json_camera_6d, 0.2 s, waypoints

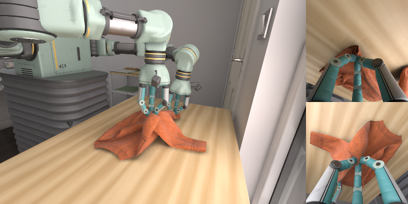R -2 31 491, -5 95 32, -89 -19 43, 4, tips 0 -7 146, 9 8 147, -8 8 147. L 99 43 686, -14 92 36, 76 33 -55, 2, tips 0 3 143, 9 -5 146, -13 -5 147. Base. Camera 1050, 5 -95 -32
{"right": {"position": [-0.002, 0.031, 0.491], "rotation": [-0.461, 0.261, -0.848, -0.886, -0.186, 0.425], "gripper": 0.004, "thumb": [0.000, -0.007, 0.146], "index": [0.009, 0.008, 0.147], "middle": [-0.008, 0.008, 0.147]}, "left": {"position": [0.099, 0.043, 0.686], "rotation": [0.630, -0.194, 0.752, 0.764, 0.331, -0.554], "gripper": 0.002, "thumb": [0.000, 0.003, 0.143], "index": [0.009, -0.005, 0.146], "middle": [-0.013, -0.005, 0.147]}, "base": [0.000, 0.000, 0.000]}

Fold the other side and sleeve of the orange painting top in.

{"right": {"position": [-0.004, 0.031, 0.493], "rotation": [-0.450, 0.264, -0.853, -0.892, -0.183, 0.414], "gripper": 0.000, "thumb": [0.000, -0.001, 0.142], "index": [0.008, 0.005, 0.146], "middle": [-0.008, 0.004, 0.146]}, "left": {"position": [0.098, 0.042, 0.687], "rotation": [0.627, -0.200, 0.753, 0.769, 0.317, -0.555], "gripper": 0.000, "thumb": [0.000, 0.001, 0.142], "index": [0.001, 0.000, 0.141], "middle": [-0.001, -0.001, 0.141]}, "base": [0.000, 0.000, 0.000]}
